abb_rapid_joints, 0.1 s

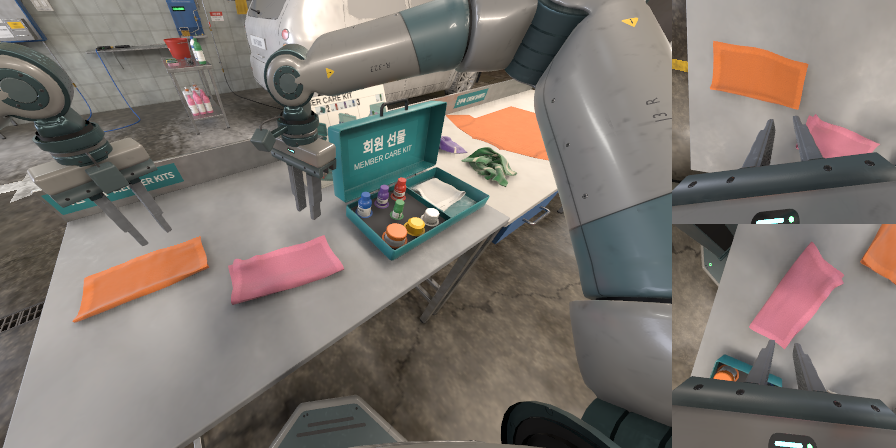R joints 119 15 -106 103 -64 77 -53, 529 8 1012, 0 0 -100, 72 69 0, 34. L joints 117 60 -100 121 108 -95 -74, 485 320 1021, 0 0 -100, 72 -70 0, 34. Torso joints 622. Base. Head -7 45. Camera 136 -8 1350, 70 -9 -71, -12 -99 0
T_ROB_R: MoveAbsJ [118.8,14.5,-105.8,102.6,-64.2,77.2,-52.7], vmax, fine, tool0;
T_ROB_R: g_MoveTo 34.3;
T_ROB_L: MoveAbsJ [117.1,60.0,-99.7,120.8,108.4,-94.8,-73.8], vmax, fine, tool0;
T_ROB_L: g_MoveTo 34.1;
Set_torso [622.0];
Set_base [0.0,0.0,0.0];
Set_head [-6.9,44.7];

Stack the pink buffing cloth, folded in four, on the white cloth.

T_ROB_R: MoveAbsJ [118.2,14.1,-105.5,102.7,-64.7,77.2,-54.5], vmax, fine, tool0;
T_ROB_R: g_MoveTo 60.3;
T_ROB_L: MoveAbsJ [117.2,60.5,-99.8,120.7,108.5,-95.0,-72.8], vmax, fine, tool0;
Set_base [0.0,0.1,0.0];
